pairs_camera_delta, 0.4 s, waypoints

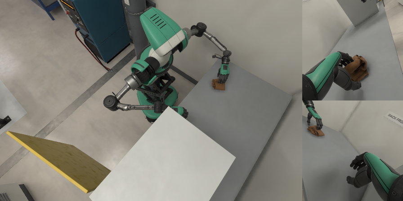R 222 96 1068, 42 39 82, 91 -11 -41, 32, tips 15 23 124, 21 70 125, 4 70 125, -13 71 122, -27 72 109. L 608 -195 1308, 1 61 79, 14 -79 60, 70, tips 15 -5 124, 21 -89 125, 4 -90 125, -13 -90 122, -27 -90 109. Base. Camera 1993, -5 -40 -91

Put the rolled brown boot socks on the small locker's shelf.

R: position x=+0 y=+0 z=+0 grip=+1 thumb thumb_x=+0 thumb_y=+0 thumb_z=+0 index index_x=+0 index_y=+0 index_z=+0 middle middle_x=+0 middle_y=+1 middle_z=+0 ring ring_x=+0 ring_y=+1 ring_z=+0 little little_x=+0 little_y=+1 little_z=+0 | L: position x=+1 y=+2 z=+11 rotation rx=-7.4 ry=-0.7 rz=+0.7 grip=+3 thumb thumb_x=+0 thumb_y=+1 thumb_z=+0 index index_x=+0 index_y=-1 index_z=+0 middle middle_x=+0 middle_y=-1 middle_z=+0 ring ring_x=+0 ring_y=-1 ring_z=+0 little little_x=-1 little_y=-2 little_z=-1 | base forward=+0 left=+0 turn_left=+0.0
